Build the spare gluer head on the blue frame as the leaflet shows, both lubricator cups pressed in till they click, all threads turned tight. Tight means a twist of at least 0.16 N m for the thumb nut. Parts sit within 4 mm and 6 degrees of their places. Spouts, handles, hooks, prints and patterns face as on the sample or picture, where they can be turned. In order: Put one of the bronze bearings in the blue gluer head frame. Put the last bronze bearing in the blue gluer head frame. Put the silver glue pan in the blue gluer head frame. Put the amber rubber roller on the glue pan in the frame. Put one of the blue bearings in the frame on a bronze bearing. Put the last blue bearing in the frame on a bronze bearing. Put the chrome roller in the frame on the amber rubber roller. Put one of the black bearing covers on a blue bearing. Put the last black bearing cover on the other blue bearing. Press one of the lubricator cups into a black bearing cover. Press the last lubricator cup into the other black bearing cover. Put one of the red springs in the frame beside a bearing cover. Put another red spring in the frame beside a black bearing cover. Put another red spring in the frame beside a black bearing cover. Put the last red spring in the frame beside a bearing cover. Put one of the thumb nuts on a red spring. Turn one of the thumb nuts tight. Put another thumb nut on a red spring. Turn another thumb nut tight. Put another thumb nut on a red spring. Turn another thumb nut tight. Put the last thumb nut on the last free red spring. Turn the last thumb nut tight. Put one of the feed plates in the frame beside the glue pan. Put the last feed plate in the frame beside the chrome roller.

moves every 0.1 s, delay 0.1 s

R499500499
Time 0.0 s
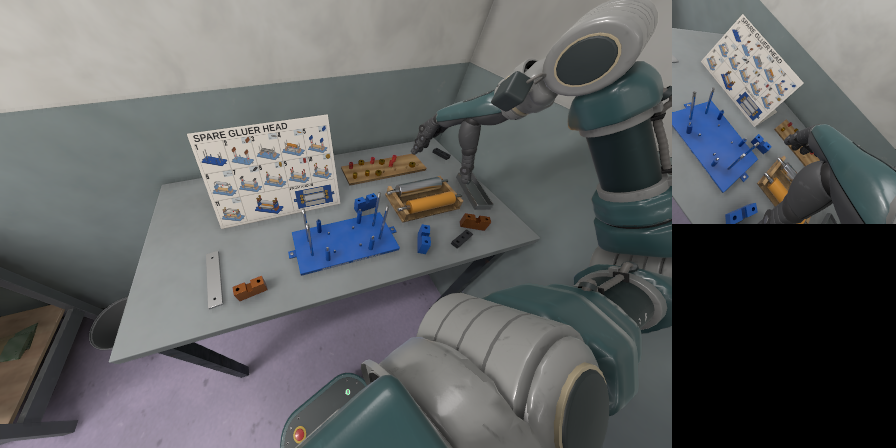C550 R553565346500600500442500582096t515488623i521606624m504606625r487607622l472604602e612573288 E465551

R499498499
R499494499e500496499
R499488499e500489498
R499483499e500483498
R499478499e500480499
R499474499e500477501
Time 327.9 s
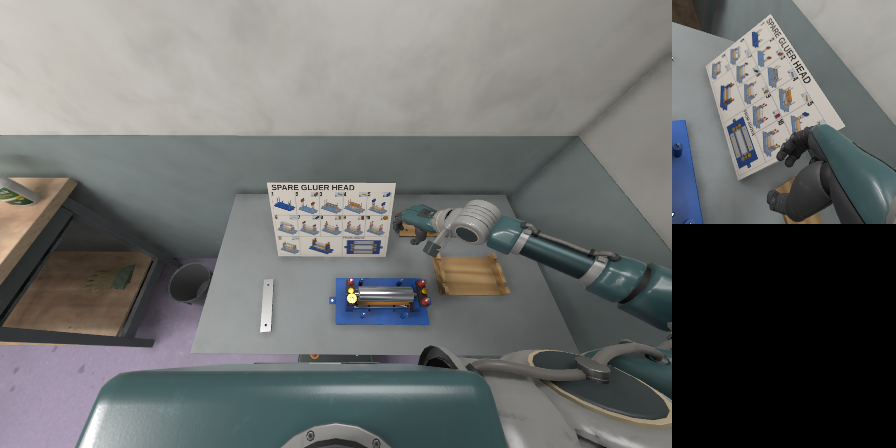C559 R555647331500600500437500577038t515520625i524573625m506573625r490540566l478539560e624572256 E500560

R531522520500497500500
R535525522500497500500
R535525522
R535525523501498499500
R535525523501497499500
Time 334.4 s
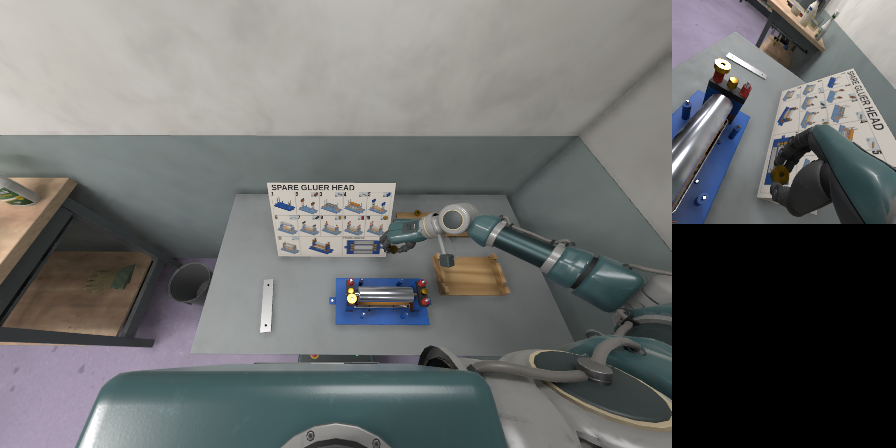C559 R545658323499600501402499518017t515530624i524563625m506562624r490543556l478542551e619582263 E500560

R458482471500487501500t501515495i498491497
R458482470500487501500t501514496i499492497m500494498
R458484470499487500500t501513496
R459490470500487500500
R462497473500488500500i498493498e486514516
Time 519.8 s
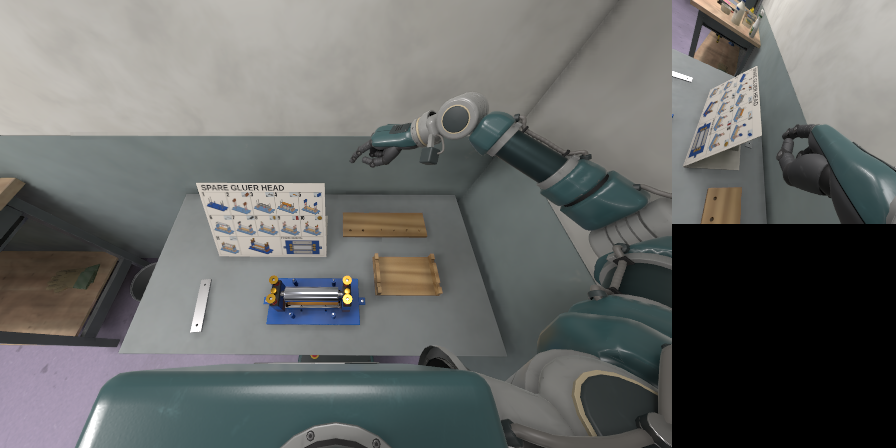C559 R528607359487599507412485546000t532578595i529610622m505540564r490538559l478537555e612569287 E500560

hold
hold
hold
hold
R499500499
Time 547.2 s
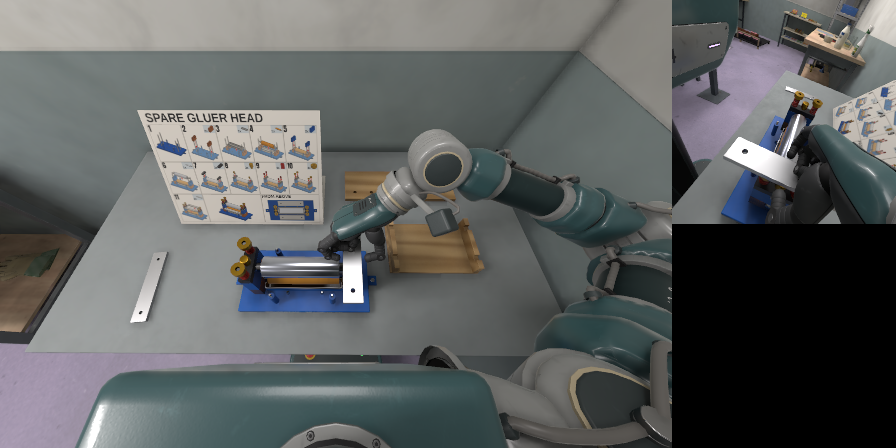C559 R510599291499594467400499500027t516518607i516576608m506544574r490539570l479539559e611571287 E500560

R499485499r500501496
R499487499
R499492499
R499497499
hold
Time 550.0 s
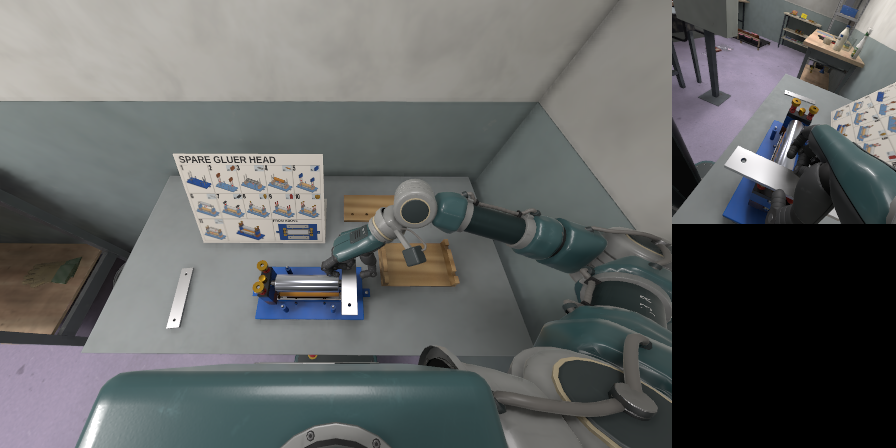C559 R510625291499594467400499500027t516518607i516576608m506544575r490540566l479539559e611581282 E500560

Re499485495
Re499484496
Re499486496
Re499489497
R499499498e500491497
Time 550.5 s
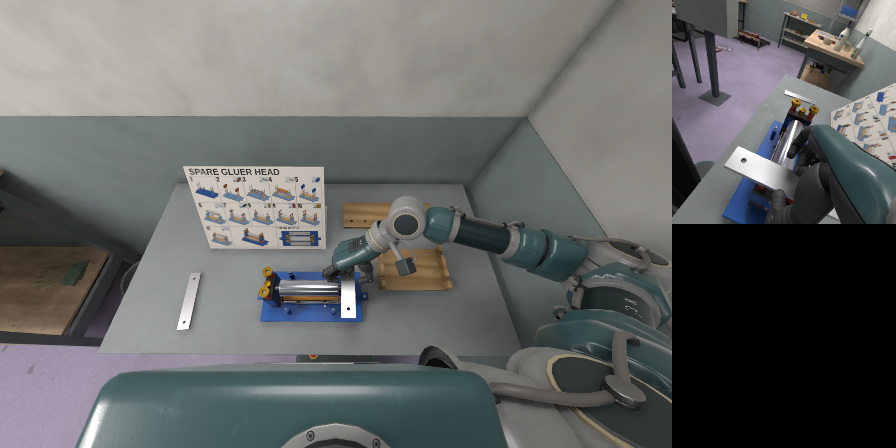C559 R510637291499594467400499500027t516518607i516576608m506544575r490540566l479539559e610585280 E500560

Re500492498
Re500493498
hold
Re500496498
hold
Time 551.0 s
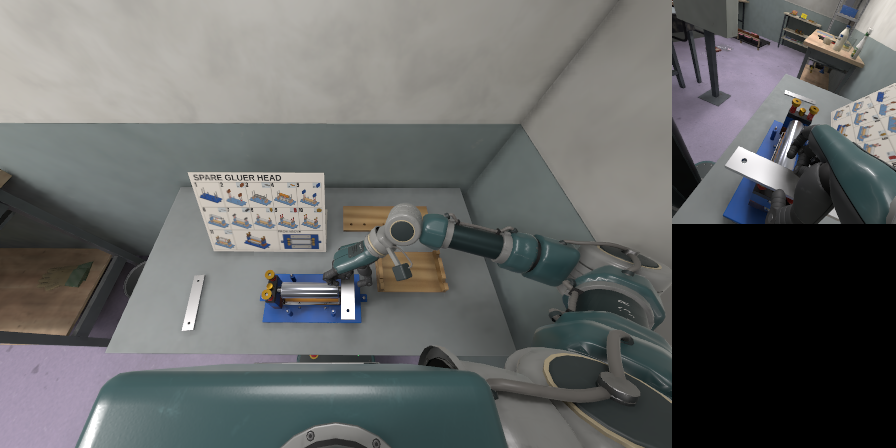C559 R510642291499594467400499500027t516518607i516576608m506544575r490540566l479539559e609587279 E500560

hold
hold
hold
R499499500503500500500
R499499500507500500500
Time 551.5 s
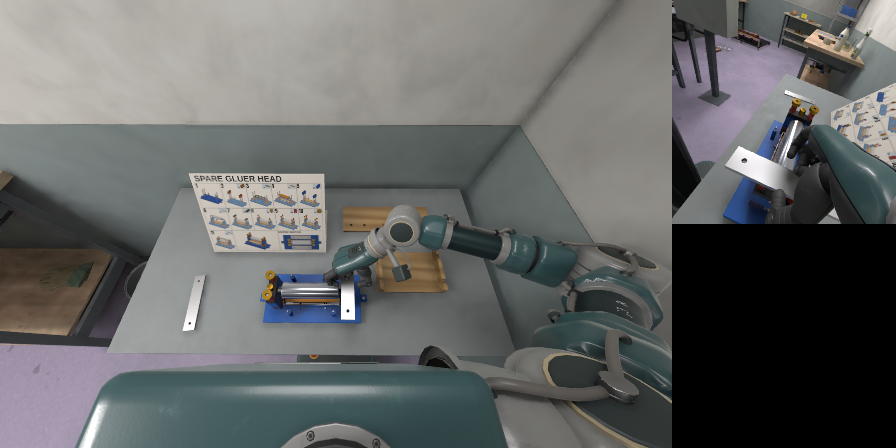C559 R510643291499594467400499500027t516518607i516576608m506544575r490540566l479539559e609588279 E500560

R499500500511500499500
R500500500514500499500
R500500500516500499500
R500500500516500500500
R499500499512500500500
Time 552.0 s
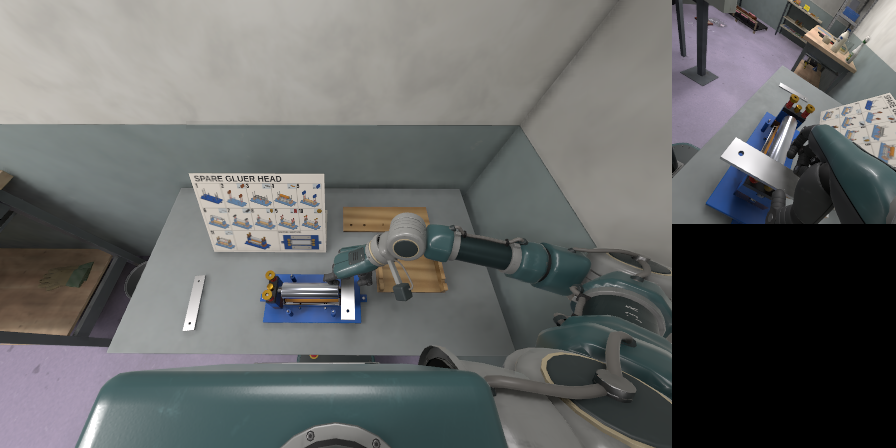C559 R510643292500599489400500500027t516518607i516576608m506544575r490540566l479539559e611587276 E500560

R500500499509500500500
R499500500
hold
hold
hold
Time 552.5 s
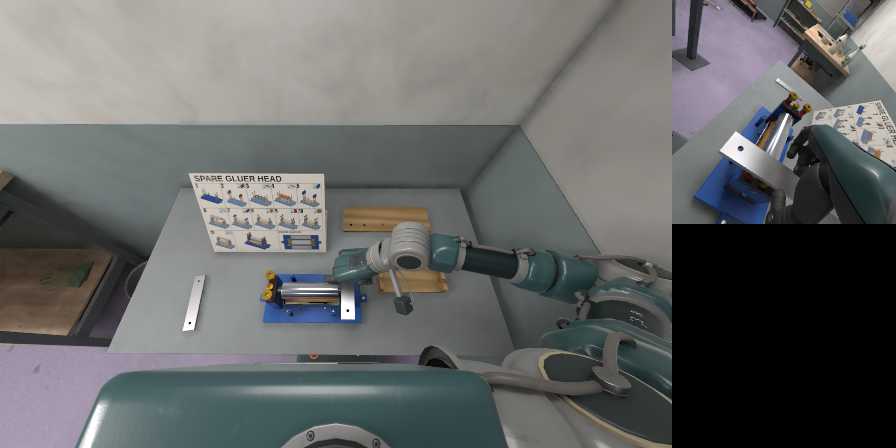C559 R511644293499600500400499500027t516518607i516576608m506544575r490540566l479539559e612587274 E500560

hold
Rt501498504i500503505m500500504
Rt501491512i501513514m499505522
Rt501481516i504523515m499524541
Rt499475511i506522509m500554542
Rt499480504i506511503m501554525
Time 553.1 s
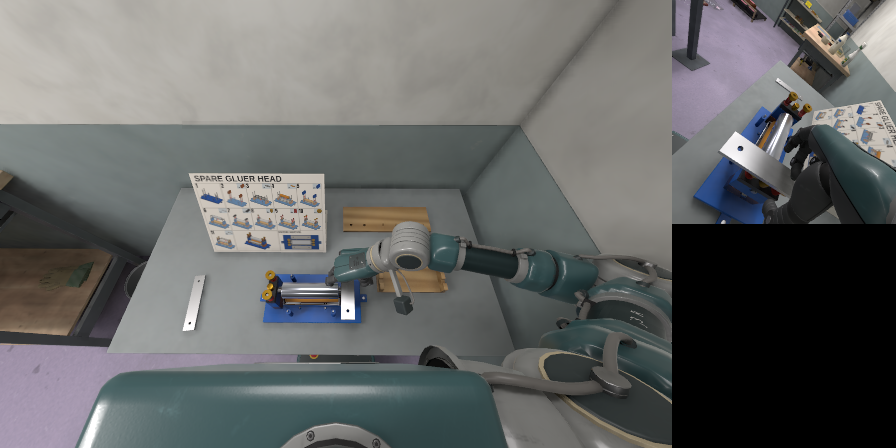C559 R511644293499600500400499500060t517503622i519597624m505558610r490540566l479539559e612587274 E500560

Rt498490499i504505499m501534506
Rm501515500
hold
hold
Rt500501501i500502500m500499500
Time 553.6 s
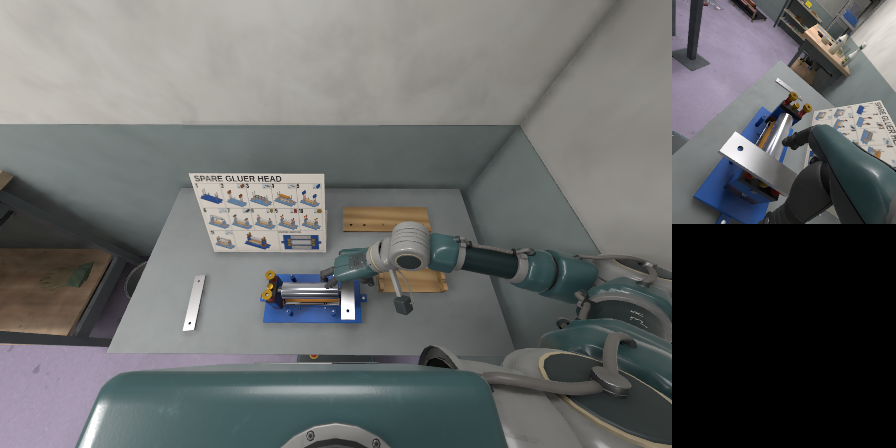C559 R511644293499600500400499500096t515489623i524602626m506606625r490540566l479539559e612587274 E500560

R498499498t500511502i500497500m500493500
R497499498t500516502i500490500m500488500
R497501498t500514501i500489500m500488500
R497503499t500510500i500490500m500488500
R498504499500501499500t500509500i500490500m500488500
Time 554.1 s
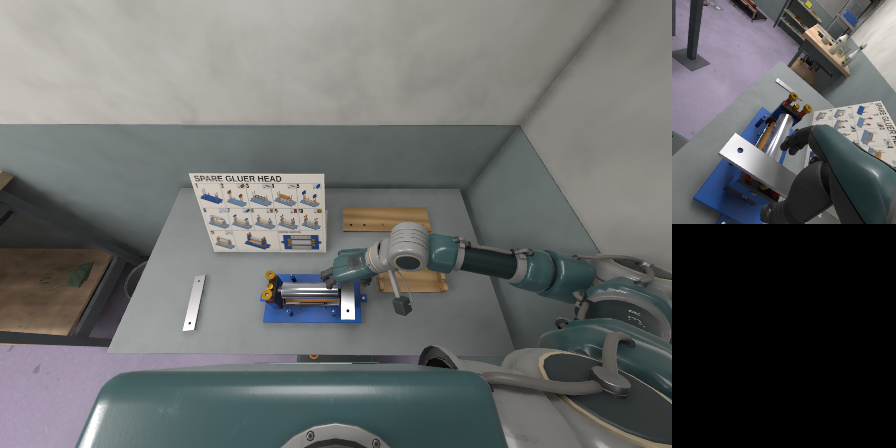C559 R510644293500600500400500500073t515504625i523591626m506593625r490540566l479539559e612587274 E500560

R499504499t500511500i500489500m500488500
Rt500509500i500490500m500489500
R499501499t500502500i500500499m500498500
Rt501511498i500495499m500494499r500500497l500500498
Rt500502500i500495500m500495500r499500500l500500501
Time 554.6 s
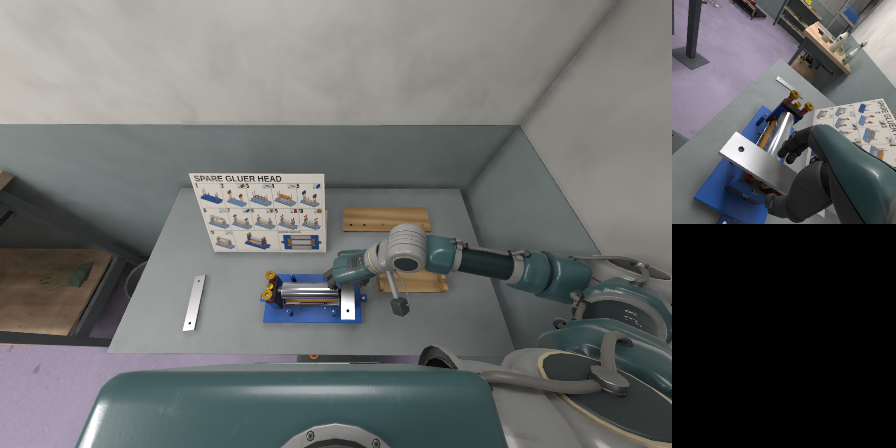C559 R510645293500600500400500501046t515518625i523579625m506578625r490540565l479539559e612588274 E500560

Rt500503500i500495500r500500501l500500501
Rt499502500i500496500m500496500
Rt500504500i500495500m500495500
Rt500504500m500495500
Rt500504500i500496500m500495500
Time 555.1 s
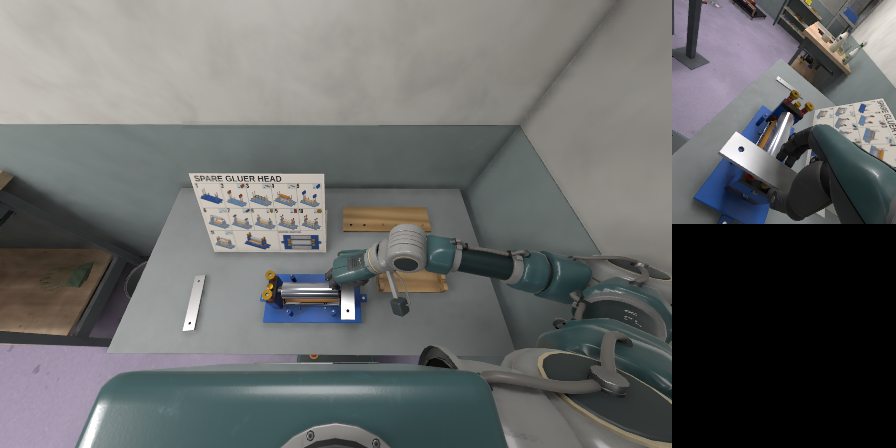C559 R510645293500600500400500501033t515522624i523571625m506570625r490540566l478539560e612588274 E500560

Rt500499500i500495500m500499500
Rt500505499i500498500m500497499
Rt501518495i499494498m500492497r500500497l501500498
Rt503530490i499489496m499487495
Rt503532489i498486496m499485494r500500497l501500497
Ri498485496r500500497
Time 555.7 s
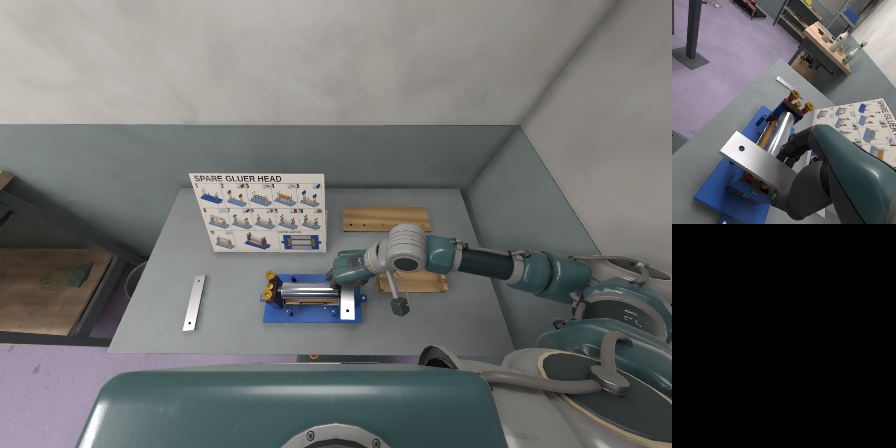C559 R510645293500600500400500501029t515525624i524569625m506569625r490540564l479539558e612588274 E500560

Rt503530490r500500497l501500498
Rr500500497l500500498
Rr500500497l500500498
hold
R499499499r500501497l500501498
R499495498501499500500
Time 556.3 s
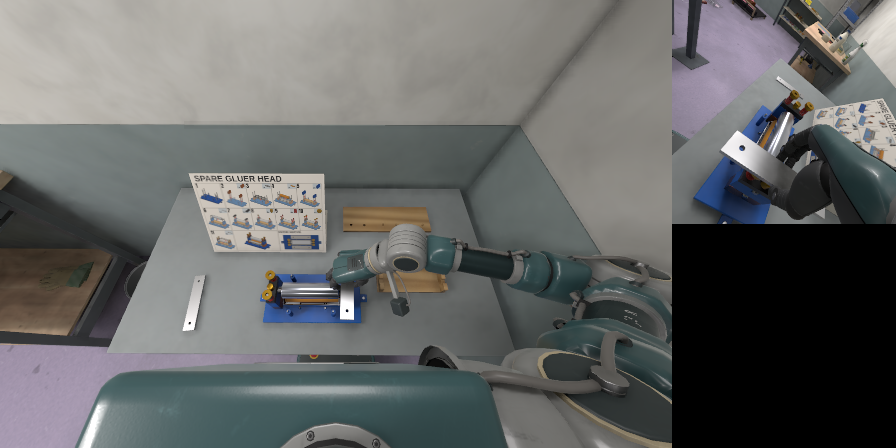C559 R510645293500600500400500501028t515525624i523569625m506569625r490540559l479539554e612588274 E500560

R498491498501497500500
R497487498500493498500r499501499l500501499
R495484498500488497500
R492485496500484496500
R490488494500482496500t502530489r500501499l500501499
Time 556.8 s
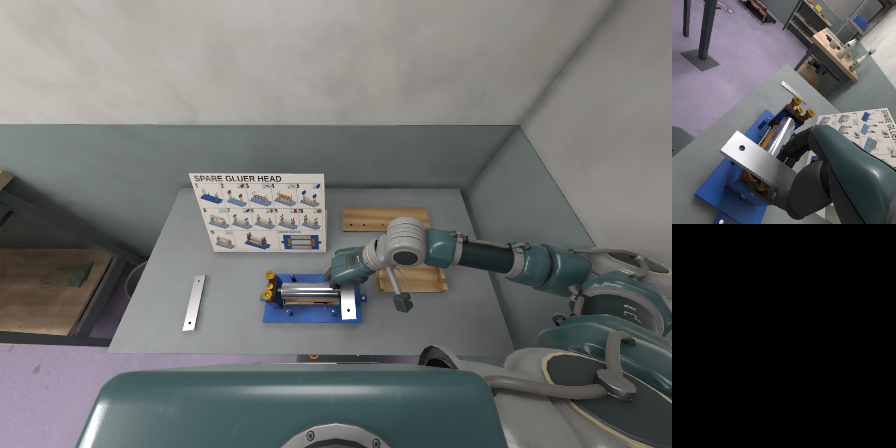C559 R509641293502600500400502491028t515525624i523569625m506569625r490542557l478541552e610587278 E500560

R488491492501481496500
R487494491501481496500
R486496491501481496500
R486497491502481496500
R486498490502481496500
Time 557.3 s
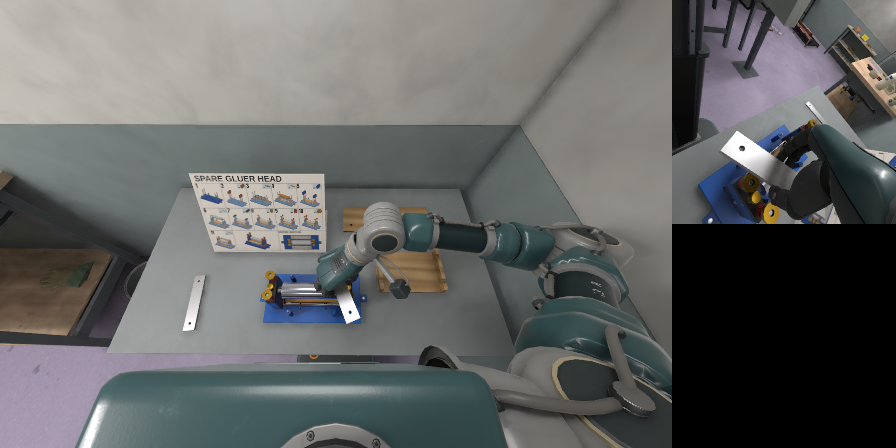C559 R504636289509600504409509459028t515525624i523569625m506569625r490542556l478542551e601588290 E500560

R486499490502481497500
R485500491502481497500
R486500490502481497500e473499521
R486500490503482497500
R486501490503482497500
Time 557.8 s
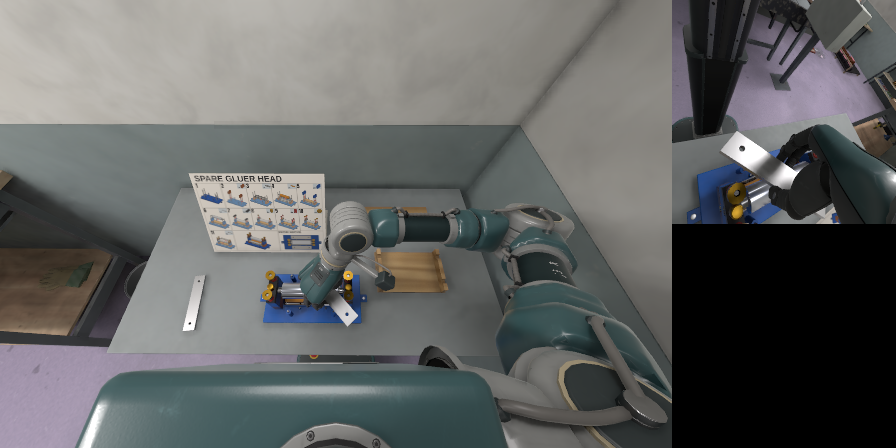C559 R497636285512598512432517429028t515526624i523569625m506569625r490542556l478542551e584589303 E500560

R486502490503481497500
R486503490503481498500
R487503490504481498500
R487503490504481498500
R487505491504481498500
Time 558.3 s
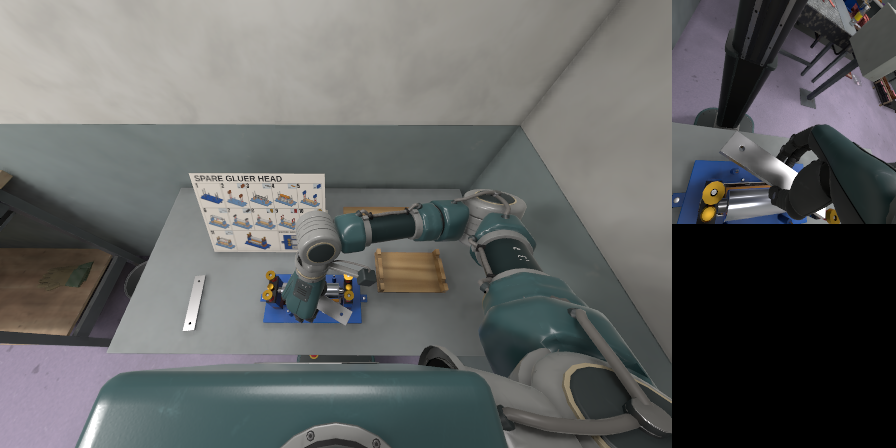C559 R491637281511597521457524413028t515526624i523569625m506569625r490542556l478542551e572590309 E500560

R488507492504481499500
R490508492504481499500
R492511493504482499500
R494516495503485500500
R497522497502489500500
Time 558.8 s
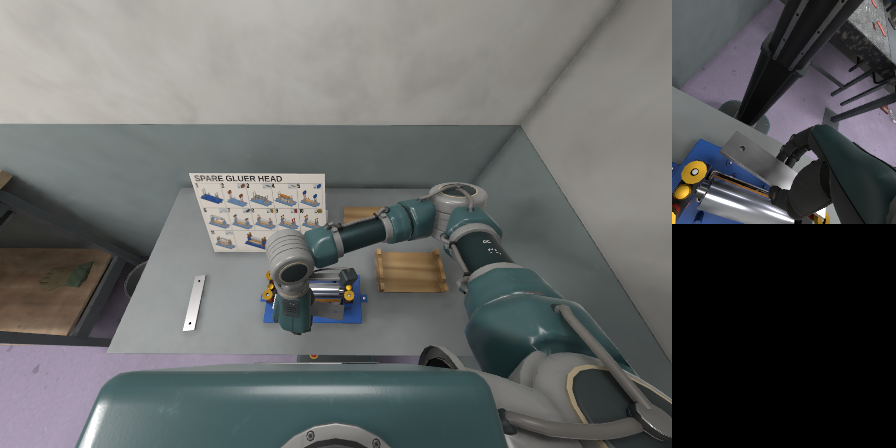C559 R486642277504595531490531406028t515526624i523569625m506569625r490542556l478542551e558590313 E500560

R499528498501494500500
R499532498
R499534499
R499533499
R500527499
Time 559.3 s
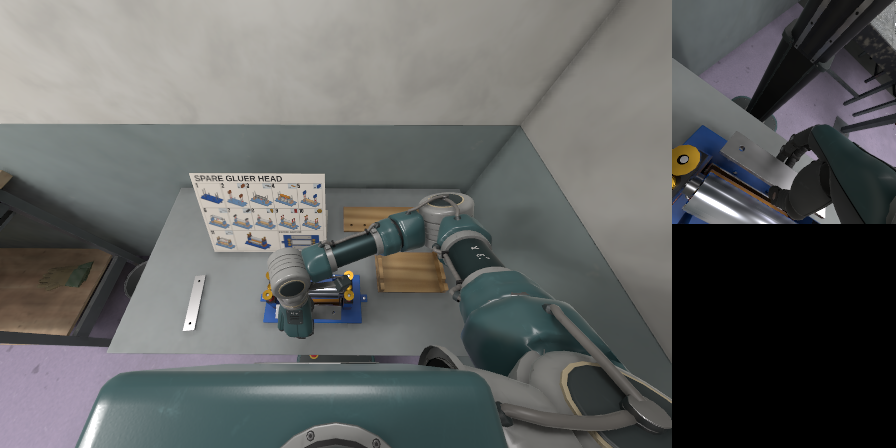C559 R485656277501594533500533406028t515526624i523569625m506569625r490542556l478542551e557596310 E500560

R500519499
R499509499
R499503499
hold
hold
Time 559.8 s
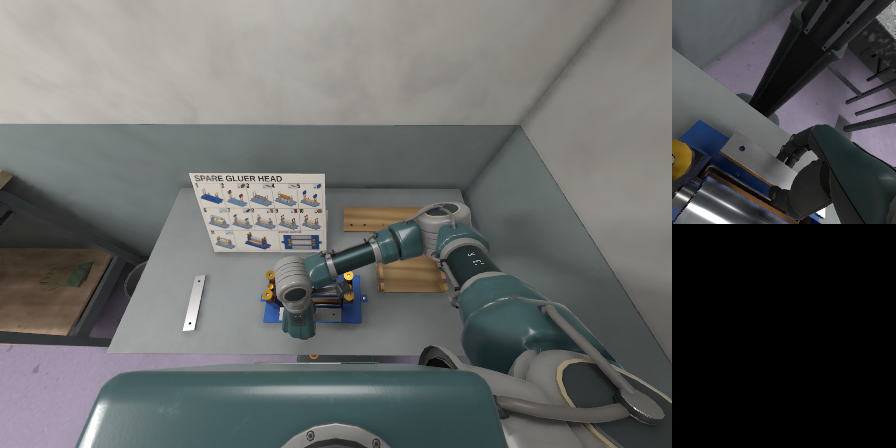C559 R485665277501594533500533406028t515526624i523569625m506569625r490542556l478542551e557599308 E500560

R499500501
R498501503500499500500
R498501504499499500500
R498501503t502529490i499484495r500501500
R499502502
R499502500
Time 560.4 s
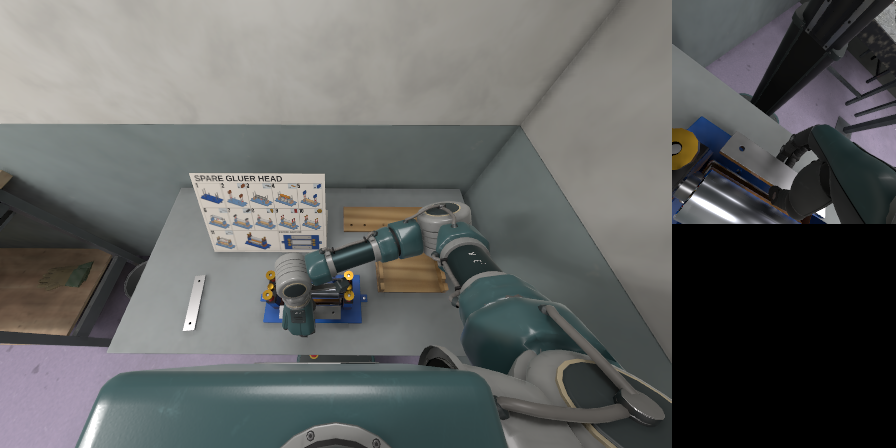C559 R485666279500595532500532405028t515525624i523569625m506569625r490543556l478542551e557599308 E500560

R499503499
R499505499
R499506499
R499505499
R499503499
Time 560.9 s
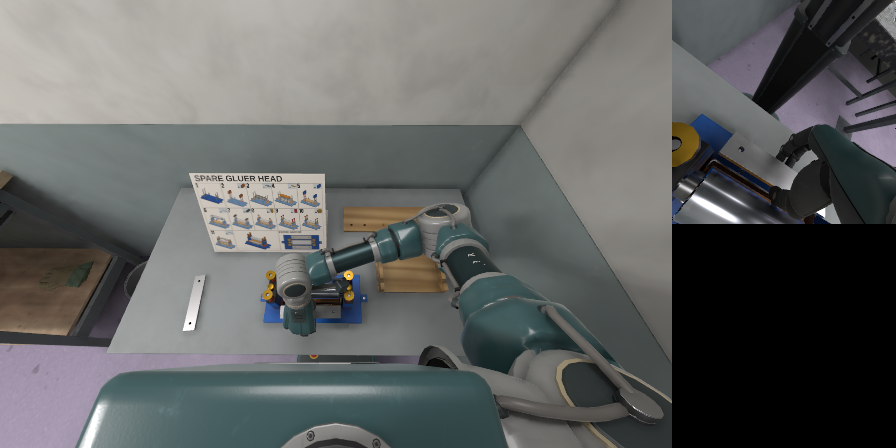C559 R485668279500595532500532405028t515525624i524568625m506569625r490543556l478542551e557600307 E500560

hold
hold
R499501499499500499500
R499501499497500499500
R499501500496499500500
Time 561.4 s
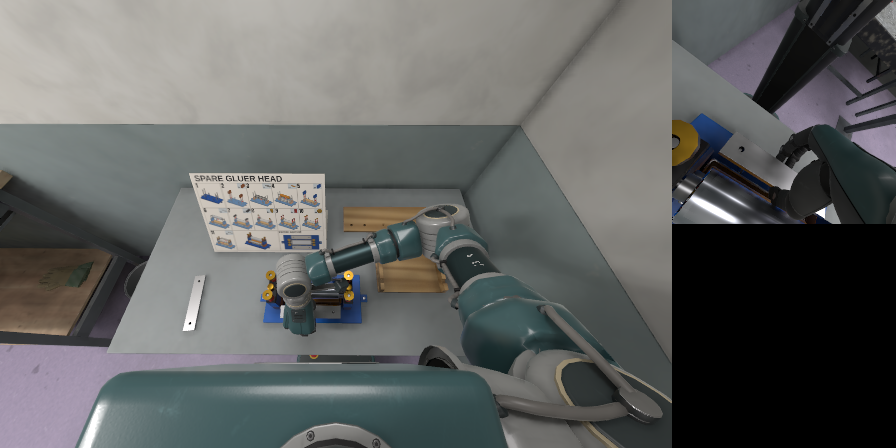C559 R485669279501595531500531405028t515525624i524568625m506568625r490543556l478542551e557600307 E500560

R499501500496499500500
hold
Rt502523493i498489497m500489496
R500502499t500508498i499496499m500496499
Rt500499500i500501500m500501500
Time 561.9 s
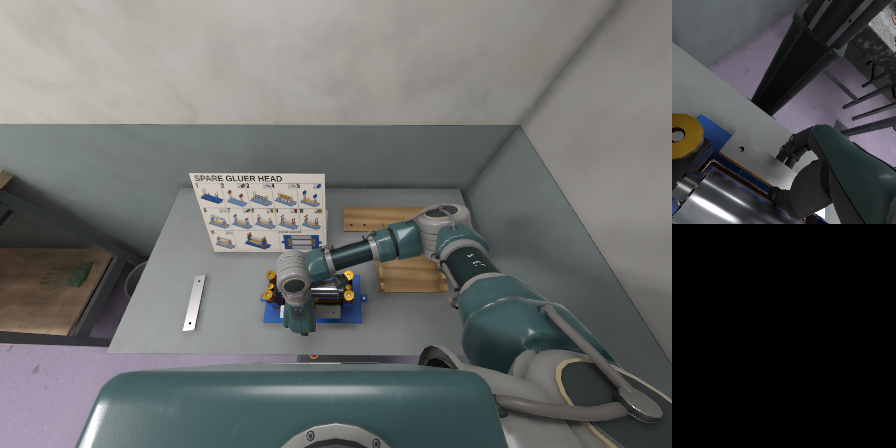C559 R485669279501596528501528404029t515524624i523568625m506568625r490543556l478542551e557600307 E500560

Rt500499500
R499501500t500499500i501502500m500502500
Rt500499499i500503500m500503500
Rt500498499i500503500m500503500
Rt500497499i500501500
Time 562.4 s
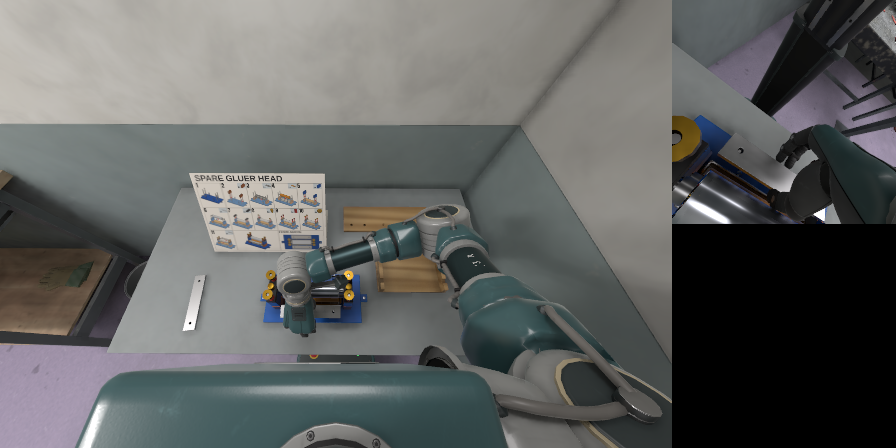C559 R485669279501596528501528404035t515521624i524571625m506571625r490543556l478542551e557600307 E500560

hold
hold
hold
R499499501
R499496499501501500500t500497500
R499491496
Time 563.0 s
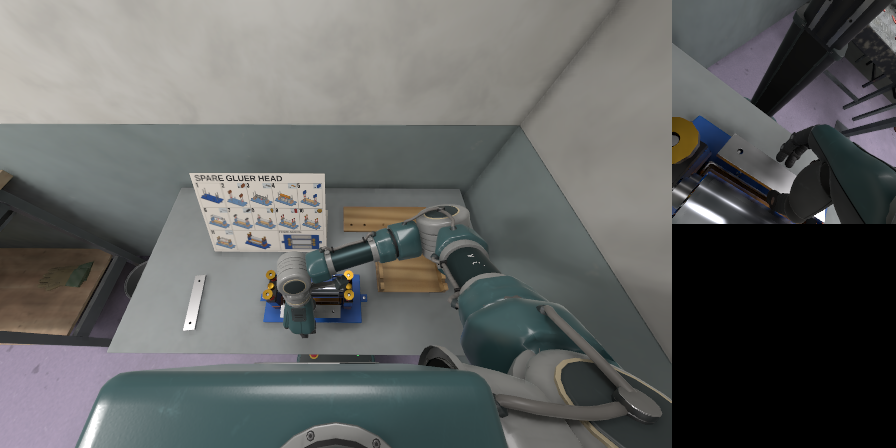C559 R485669279501596528501528404037t515520624i524571625m506572625r490543556l478542551e557600307 E500560

R499487493502500500500
R499488492r500499502l500499501
R499490493t500501500i500501500r500497503l501498503
Rt500502500m500501500r500497504l501498506
R499498497t500503500r500499506l500500504
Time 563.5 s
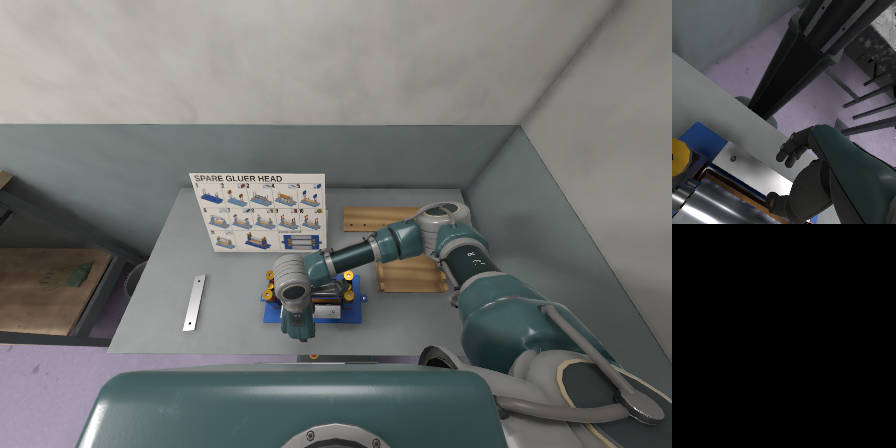C559 R485664276500595530501530405039t515518624i524571625m506572625r490542558l478541552e557599308 E500560

Rr500500505l500500502
Rr500500504l500500502
hold
Rr500500502l500500502
R499498500
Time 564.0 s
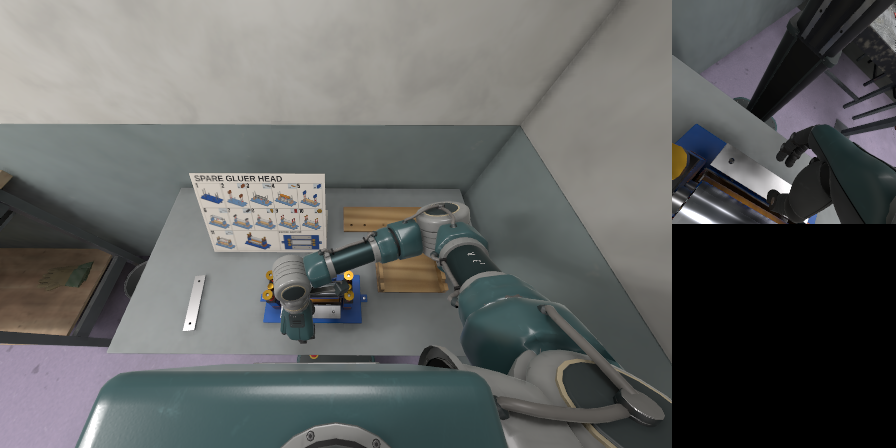C559 R485663275501595530501530405037t515520624i524572625m506573625r490540565l478540558e557599308 E500560

R499491501500502500500
R498481503500504500500l501499501
R496472509499509500500
R494467517497514500500
R493467525496517500500
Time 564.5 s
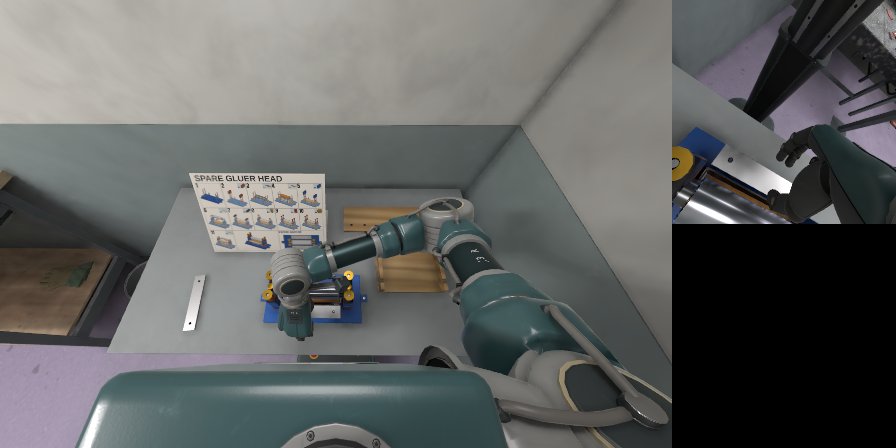C559 R484656277502596529495529405037t515520624i524572625m506573625r490540566l479539559e558596309 E500560

R492470530496518501500
R491473533497519501500
R490475534497519501500
R490476535497518501500
R490477535497518502500
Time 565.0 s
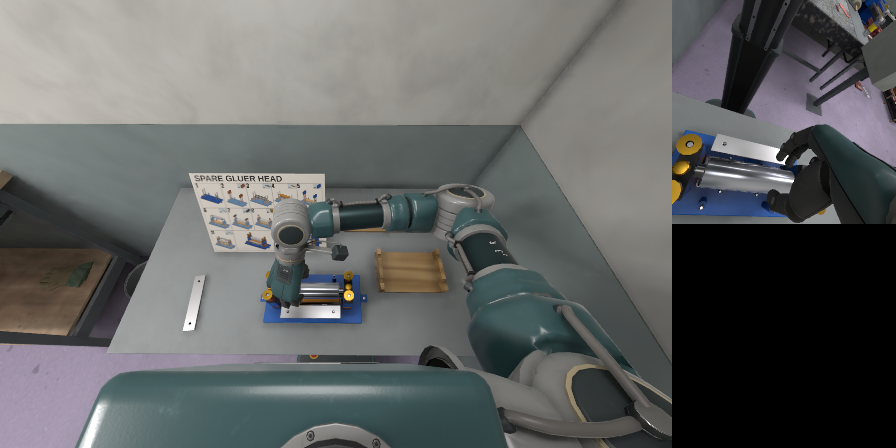C559 R480641293509597521463523410037t515520624i524572625m506573625r490540566l479539559e562590312 E500560

R490477536497518502500
R491478533497517502500
R492482526498514501500
R494488517499509501500
R496495507500504501500
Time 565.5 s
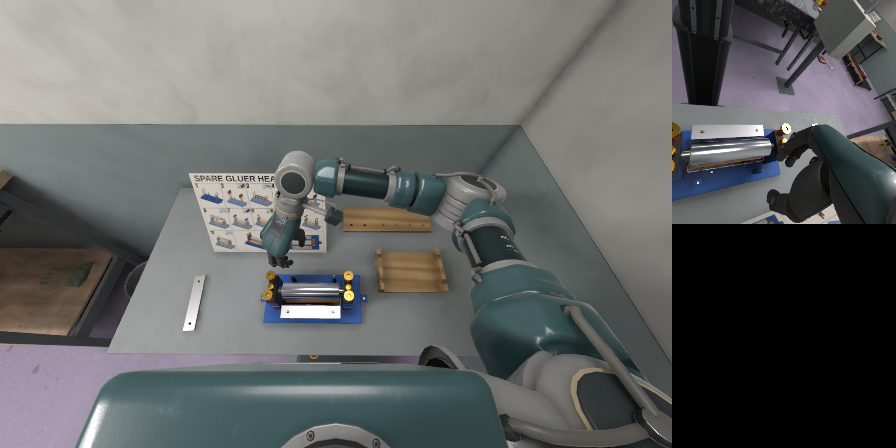C559 R476629310511599512437516424037t515520624i524572625m506573625r490540566l479539559e563585314 E500560

hold
R499500499
hold
Ri500501501
Rt500495501i499507502m500494497
Rt500485502i496518502m499482485
Rt500474500i493526499m499473466
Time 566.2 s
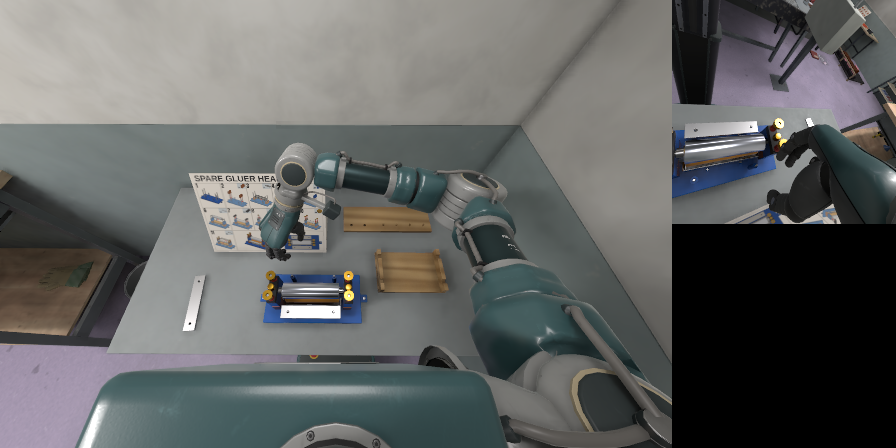C559 R475628312510599512434516426039t515519624i524575626m506571624r490540566l479539559e563585314 E500560

Rt500474498i494524497m500479461
Rt500483497i495514497m501493472
Rm501498487
Rm501499494
Rm500499495
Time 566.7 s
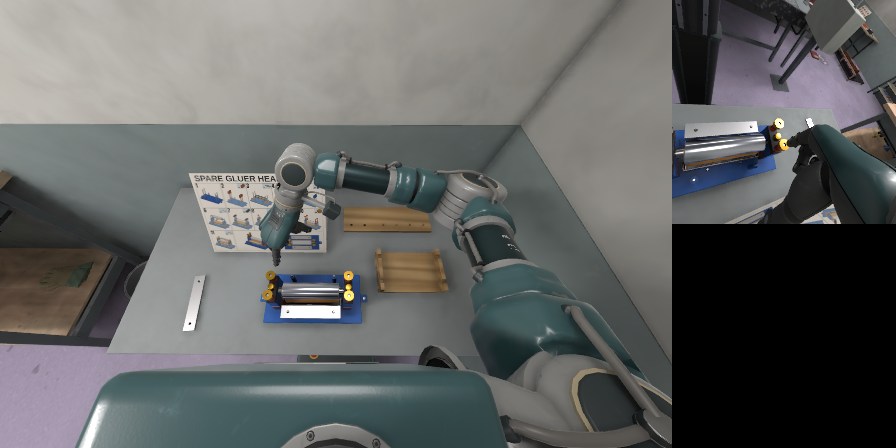C559 R475628312510599512434516426071t515489623i515605624m506544579r490540566l479539559e563585314 E500560

Rm500500497
B498502500
B494508500
B487517500
B480526500
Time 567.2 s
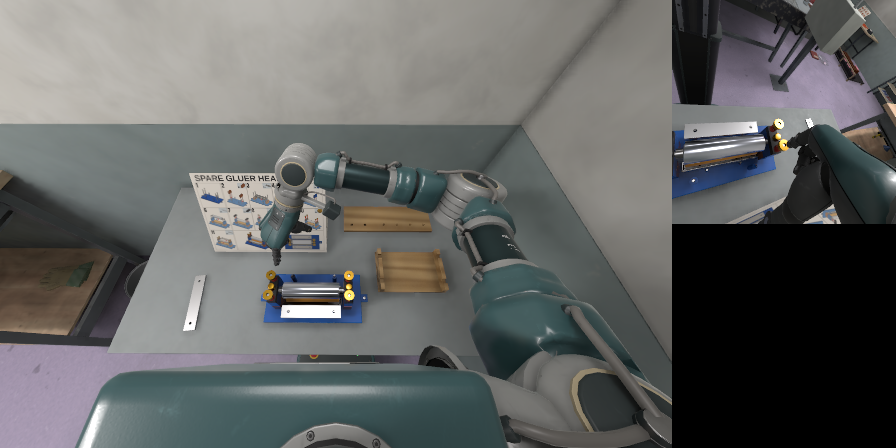C559 R475628312510599511434515426071t515488623i515604624m506543575r490540566l479539559e560585313 E500560

B474533500
B469539501
B464545501
B461550500
B459553500
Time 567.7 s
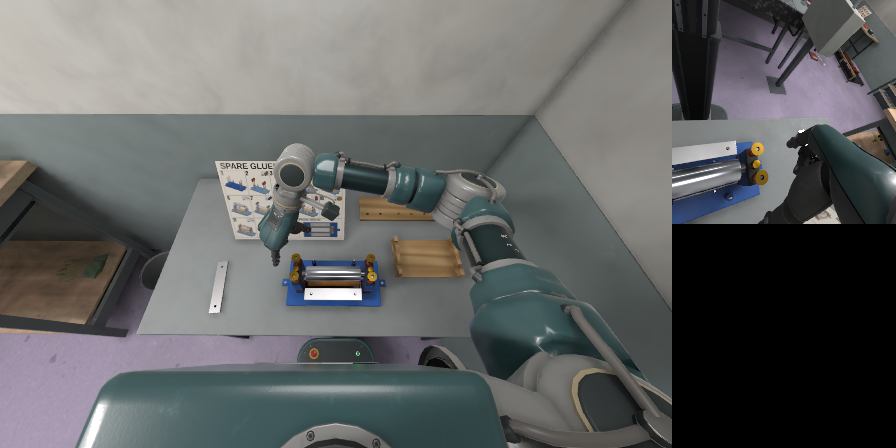C559 R475628312510599512434516426071t515488623i515604624m506543575r490540566l479539559e562585314 E500560

R499500499 B457555500
B456555501
B457555500
B459553500
B461550500
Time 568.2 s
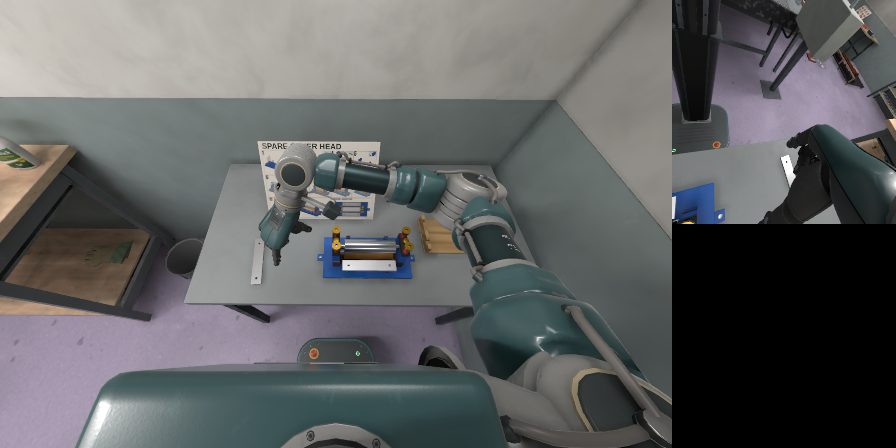C559 R475628312510599512434516426071t515488623i515604624m506543575r490540566l479539559e563585315 E500560

B464545501
B468540501
B473534500
B479527500
B486519500
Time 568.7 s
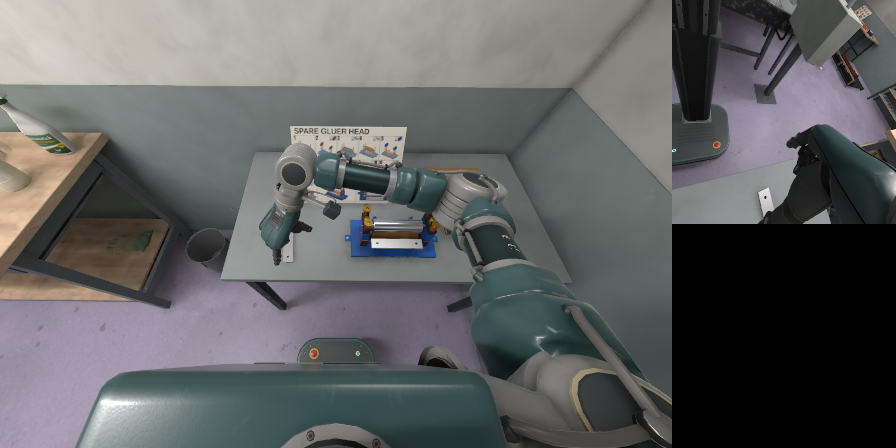C559 R476628313511599512434516426071t515488623i515604624m506543575r490540566l479539559e562585314 E500560

B492510500
hold
hold
hold
hold
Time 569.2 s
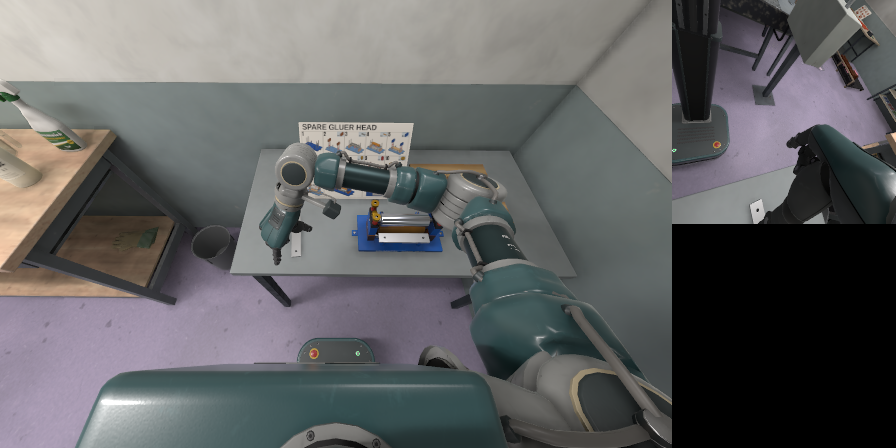C559 R475628313511599512434516426071t515488623i515604624m506543575r490540566l479539559e563585315 E500560

hold
hold
hold
hold
hold
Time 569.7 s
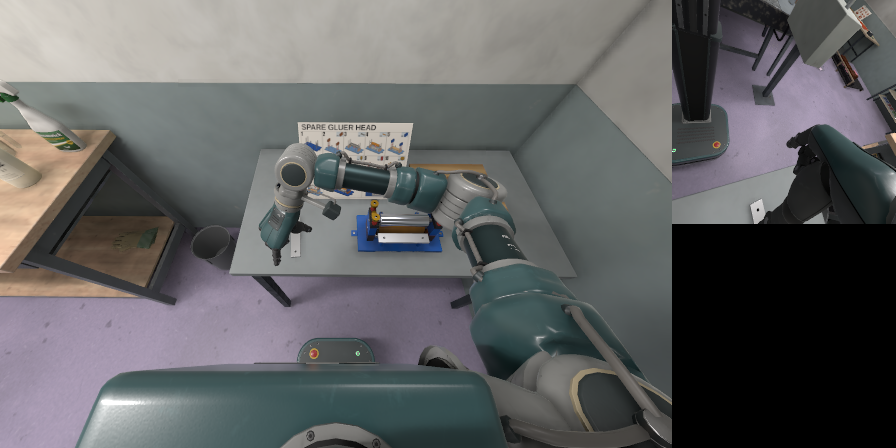C559 R475628312510599512434516426071t515488623i515604624m506543575r490540566l479539559e563585314 E500560

hold
R496508504499504500500t500505501i500499500
R494518510499508501500t500511501i500493501
R492529519498512502500t500514501i500489501
R491536528498516502500t500512496i500492499
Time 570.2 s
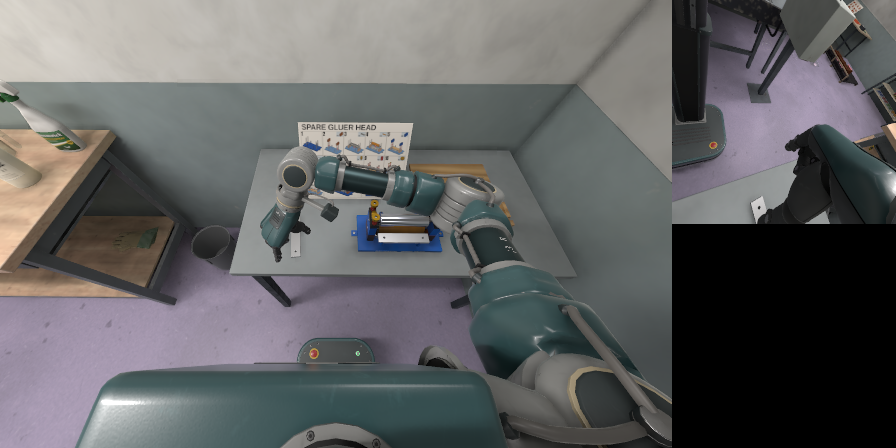C559 R474633315510599509429514431058t515496624i515596627m506543575r490540566l479539559e563586314 E500560

R491541532498517503500t500511490i500495498
R492541533499517503500t501512483i500493490
R492541533499518503500t500507489i500489482
R492541533499518503500t500505492i501490484
R492542531500517504500t500504497i500501502m500500499
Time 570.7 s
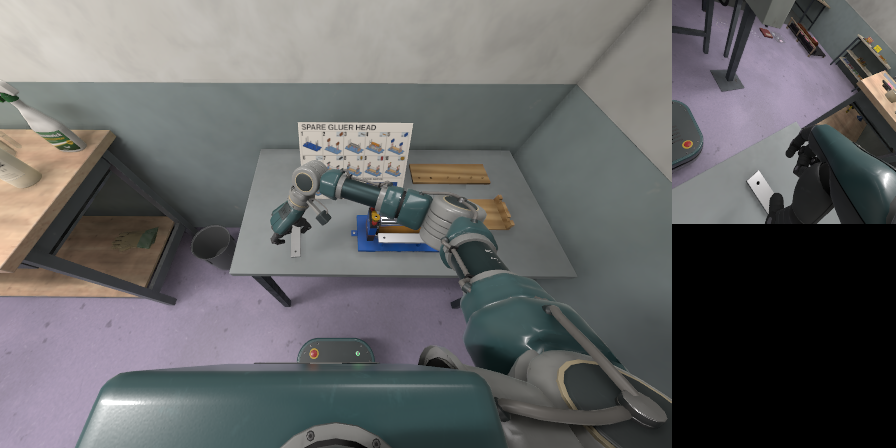C559 R470654332508600502410508456032t516514609i515579612m506543575r490540566l479539559e559596309 E500560

R492543531500517504500t501510497i501496504m500500497r500500498l500500498
R492544528500517504500t500501499i501498496m500500499r499500500l500499500e480515492
R493543524500517504500t500506499i501490490m500500499r500500498l500500499e479513492
R496536516501513503500t501510498i502487491m500500497r500500497l500501498
R497526509501509502500t500497501i500503500m500500502r500500501l500500501
